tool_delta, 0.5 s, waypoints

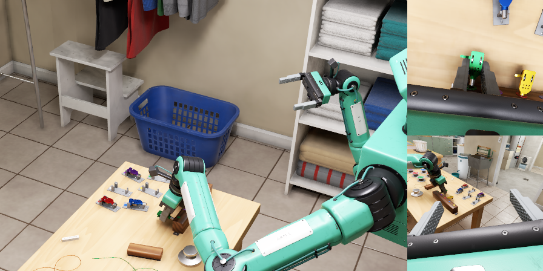R 332 1034 1859, -94 7 -33, -33 -29 90, 110. L -51 1288 1529, -31 94 14, 40 0 91, 19. Camera 1321, 3 55 84, 100 -5 0

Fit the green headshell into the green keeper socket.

R500500500500500500500 L496500499500500500481
